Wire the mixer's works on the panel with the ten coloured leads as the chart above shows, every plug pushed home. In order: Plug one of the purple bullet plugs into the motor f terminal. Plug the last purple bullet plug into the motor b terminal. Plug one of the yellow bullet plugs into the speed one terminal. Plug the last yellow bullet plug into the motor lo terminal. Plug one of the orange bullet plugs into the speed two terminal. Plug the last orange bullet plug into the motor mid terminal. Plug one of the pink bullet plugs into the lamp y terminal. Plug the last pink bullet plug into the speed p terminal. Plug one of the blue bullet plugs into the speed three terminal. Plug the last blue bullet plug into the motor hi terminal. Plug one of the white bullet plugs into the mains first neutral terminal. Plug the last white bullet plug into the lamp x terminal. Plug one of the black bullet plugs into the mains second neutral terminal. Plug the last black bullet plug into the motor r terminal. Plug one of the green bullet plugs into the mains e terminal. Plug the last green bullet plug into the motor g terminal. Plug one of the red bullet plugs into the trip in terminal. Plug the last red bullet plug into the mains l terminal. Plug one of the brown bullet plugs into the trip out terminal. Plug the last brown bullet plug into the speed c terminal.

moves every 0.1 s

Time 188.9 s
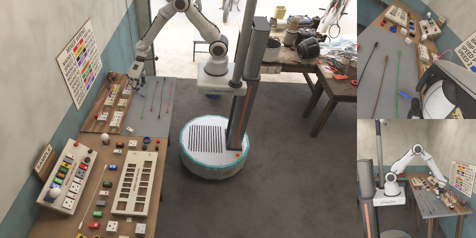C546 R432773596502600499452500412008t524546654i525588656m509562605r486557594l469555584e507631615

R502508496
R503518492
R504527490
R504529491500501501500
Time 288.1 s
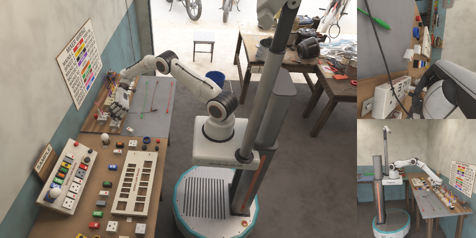C546 R396770518430560461550502414000t524552655i526576657m509565588r486561579l468559572e488671515

R499503496
R500502497
R500503498t501510495i502490495m500499501
R501503500t501512494i502489494
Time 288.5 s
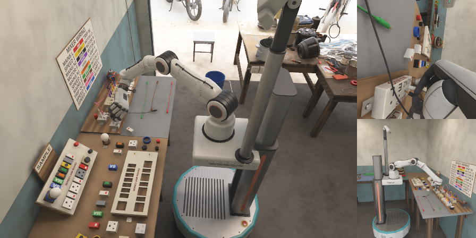C546 R395770517430560461550502414000t524552655i526576657m510564589r486561579l468559572e487671515

R502503502t502513494i503487493
R503502502t503515493i503486492
R504501502499500501500t503516492i503485491
R505500502t503516492i502484491
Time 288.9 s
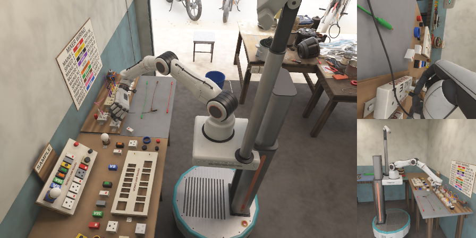C546 R396771518430559460550501414000t523553655i527576658m510564589r486561579l468559572e487672515

R506499503498501502500
R506499502497500502500
R507500501498500502500
R507500501498500501500
